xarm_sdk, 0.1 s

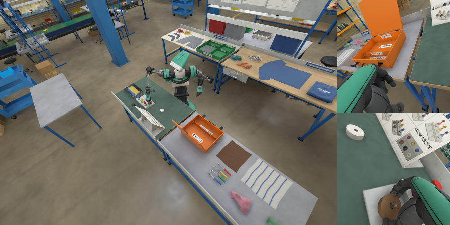R 328 -525 27, 0 0 -100, 99 -17 0, 49, tips 15 15 124, 24 80 126, 7 79 125, -10 43 56, -22 41 51. L 450 203 183, 6 -19 -98, -98 19 -9, 23, tips 15 -21 124, 15 -73 125, 6 -43 74, -10 -40 66, -21 -39 60. Base. Camera 1903 -119 1656, -63 -6 -78, 5 99 -12
right.set_servo_cartesian([328.4, -524.6, 26.7, 179.8, -0.1, 80.2])
right.set_gripper_position(437)
right.move_thumb(15.0, 15.2, 124.0)
right.move_index(23.7, 79.6, 125.6)
right.move_middle(6.9, 79.3, 125.4)
right.move_ring(-9.8, 42.9, 55.7)
right.move_little(-21.9, 41.5, 50.8)
left.set_servo_cartesian([450.0, 203.1, 182.7, -174.5, -10.0, -101.7])
left.set_gripper_position(200)
left.move_thumb(14.8, -20.5, 124.3)
left.move_index(15.3, -72.9, 125.4)
left.move_middle(6.3, -43.4, 74.1)
left.move_ring(-9.5, -40.0, 66.2)
left.move_little(-21.3, -39.3, 59.9)
base.move(0.0, 0.0, 0.0)

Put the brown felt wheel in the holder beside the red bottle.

right.set_servo_cartesian([328.5, -524.6, 26.4, 179.9, -0.2, 80.2])
right.set_gripper_position(303)
right.move_thumb(16.0, 28.2, 122.1)
right.move_index(22.8, 72.8, 125.0)
right.move_middle(6.9, 73.2, 124.3)
right.move_ring(-9.9, 42.2, 56.3)
right.move_little(-21.4, 41.1, 51.7)
left.set_servo_cartesian([450.0, 203.2, 182.6, -174.6, -10.0, -101.7])
left.set_gripper_position(198)
left.move_thumb(15.0, -20.4, 124.3)
left.move_index(15.2, -73.0, 125.4)
left.move_middle(6.3, -43.4, 74.2)
left.move_ring(-9.6, -40.2, 65.5)
left.move_little(-21.1, -39.2, 59.3)
base.move(0.0, 0.1, 0.0)
